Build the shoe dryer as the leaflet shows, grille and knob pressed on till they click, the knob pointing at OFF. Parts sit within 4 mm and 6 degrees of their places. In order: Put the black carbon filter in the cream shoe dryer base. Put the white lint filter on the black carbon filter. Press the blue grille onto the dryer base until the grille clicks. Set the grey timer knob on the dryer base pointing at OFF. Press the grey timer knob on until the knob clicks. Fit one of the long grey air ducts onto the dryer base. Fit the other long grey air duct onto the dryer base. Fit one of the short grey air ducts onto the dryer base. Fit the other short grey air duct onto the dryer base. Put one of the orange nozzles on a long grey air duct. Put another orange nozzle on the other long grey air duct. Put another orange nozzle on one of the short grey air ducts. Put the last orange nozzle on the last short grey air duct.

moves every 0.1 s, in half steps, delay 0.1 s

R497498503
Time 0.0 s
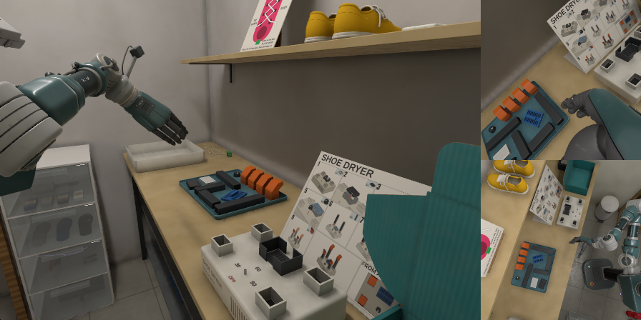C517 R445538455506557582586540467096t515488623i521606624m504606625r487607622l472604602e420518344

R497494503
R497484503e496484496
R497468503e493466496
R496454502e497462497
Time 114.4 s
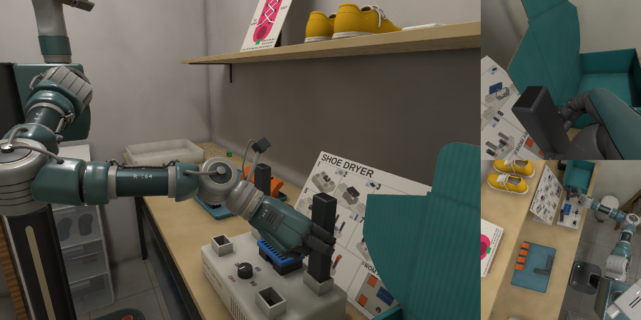C517 R535577369568563537547500412035t515520624i524570626m507570625r490543556l478542551e408539358

Rt500499500i500502500m500502500
Rt500498500i500502500m500503500
Rt500495500i500507500m500507500r500499501l500499501
Rt500494500i500507500m500507500r500500503l500499504
Rt500497500r500499504l500499503
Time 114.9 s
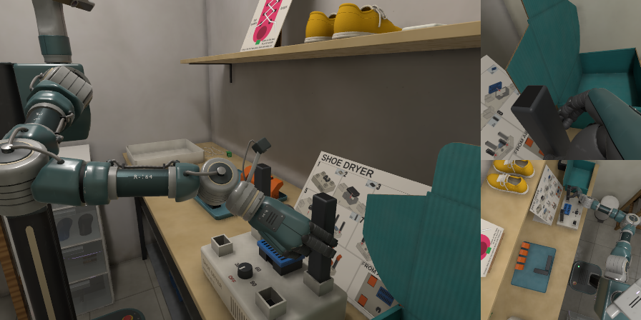C517 R535578369568563537547501412044t515516625i523575626m507575626r490543557l478541552e408539358

Rr500497505l501499505
R494496500t500501500m499500500r500498505l501499504
R476482494r500499504l501499504
R453472491499496501500r500500503
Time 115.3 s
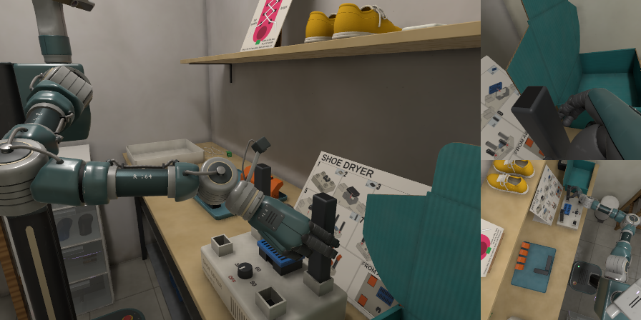C517 R534577369568563537548501412049t515515625i524579626m506579626r490540563l479539557e408539358

R427482508497486503500
R412498529493478504500r500500502l500500501e418502491
R409510549490472504500
R415516563490470504500
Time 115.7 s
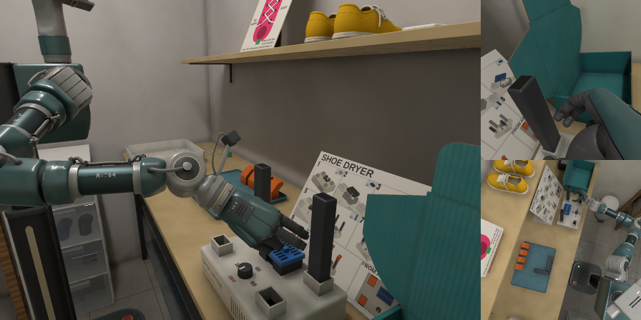C517 R518575372562566542557499418049t515515625i524579626m506578626r490540566l479539559e394540355

R426520575490468504500
R434522584490466504500
R443522589490466504500
R450524593492466503500
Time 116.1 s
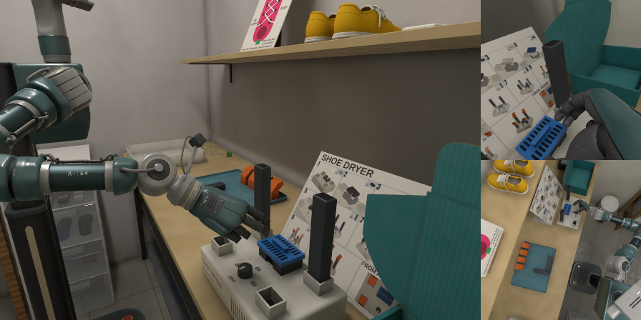C517 R502579388549572550575495434049t515515625i524579626m506578626r490541566l479539560e382536355

R459524599492464503500e506490497
R466524603490464504500e521490495
R470522604489464503500e535488495
R474522605490464502500
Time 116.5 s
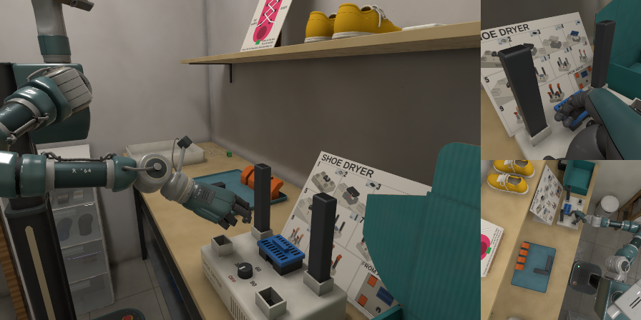C517 R492584410533576556589493456049t515515625i524579626m506578626r490541566l479539560e382534354

R476522607490464502500
R477524608490464502500
R479524607492464503500
R481524607492464503500e619444505
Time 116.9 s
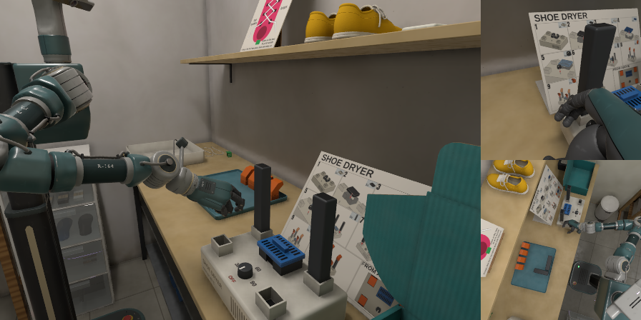C517 R486590432517581556598492482049t515515625i524579626m506578626r490541566l479539560e394533354

R481524607490462502500e650410519
R480528611492462503500
R480528611492464503500
R479528609492464503500
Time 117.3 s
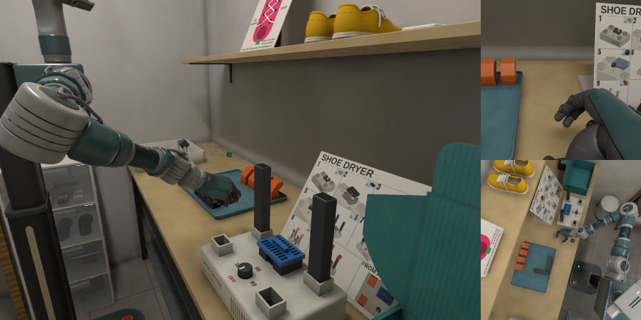C517 R482595454501585553599493510049t515515625i524579626m506578626r490541566l479539560e423519358

R479528609493466504500
R477526608494466503500
R479526607494466503500
R480524602494466503500
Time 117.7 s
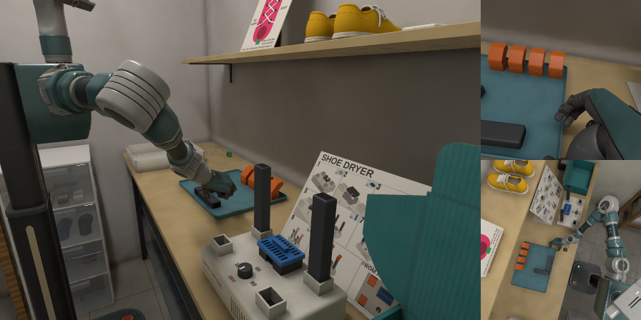C517 R477602477485587547594497535049t515515625i524579626m506578626r490541566l479539560e451511378

R484518590496472504500
R488512568497478503500
R491504536
R495500511
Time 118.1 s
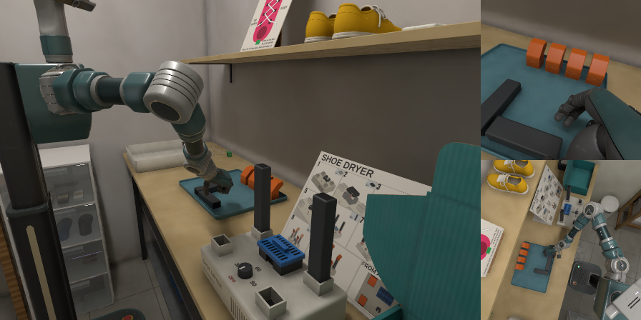C517 R474606494474588540585501553049t515515625i524579626m506578626r490541566l479539560e464511397

hold
hold
hold
hold
hold
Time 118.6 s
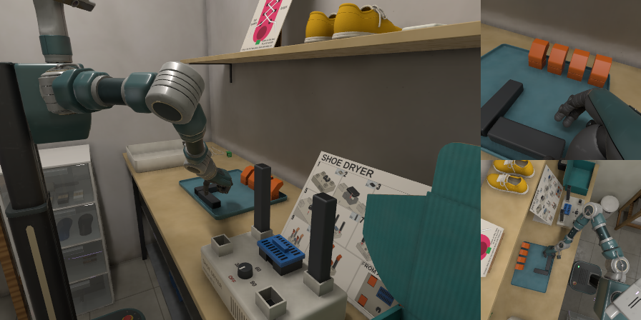C517 R474606494475588540585501552049t515515625i524579626m506578626r490541566l479539560e465511399

hold
R497500500
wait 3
R500516500500498500500
R500532500e494542492
R500534500e491548486
